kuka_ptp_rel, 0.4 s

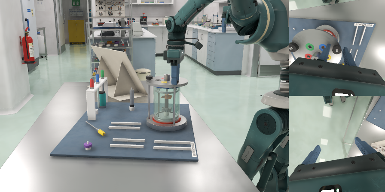R joints 117 30 -96 103 -65 92 -108, 407 -88 378, 0 0 -100, 0 100 0, 110. L joints 49 134 -74 137 -82 59 -131, 161 462 219, 0 0 -100, -70 72 0, 41. Torso joints 466. Base. Camera -744 1142 474, 83 -49 -27, -51 -86 0

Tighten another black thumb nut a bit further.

R: PTP_REL {A1 -0.02, A2 -0.04, A3 -0.01, A4 -0.06, A5 0.00, A6 0.01, A7 -0.03}
L: PTP_REL {A1 -0.03, A2 -0.19, A3 -0.05, A4 -0.26, A5 -0.01, A6 -0.01, A7 -0.10}
L: GRIP(0.9)
